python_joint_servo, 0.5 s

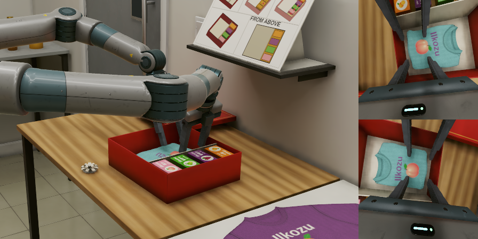R joints 88 41 -95 83 -77 67 -56, 706 -206 63, 6 35 -93, 99 6 9, 64. L joints 95 7 -109 74 -76 53 -25, 697 -111 60, 10 -35 -93, -100 -5 -8, 64. Torso joints 706. Base. Camera -214 -1501 714, 53 78 -33, 83 -55 2
right.servo_j([1.538, 0.713, -1.664, 1.447, -1.344, 1.169, -0.969])
right.gripper.move(0.064)
left.servo_j([1.662, 0.123, -1.895, 1.292, -1.320, 0.931, -0.437])
left.gripper.move(0.064)
torso.move(0.706)
base.move(0.000, 0.000, 0.000)

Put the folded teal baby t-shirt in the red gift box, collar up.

right.servo_j([1.500, 0.709, -1.670, 1.438, -1.364, 1.135, -0.979])
left.servo_j([1.628, 0.117, -1.909, 1.283, -1.343, 0.904, -0.437])
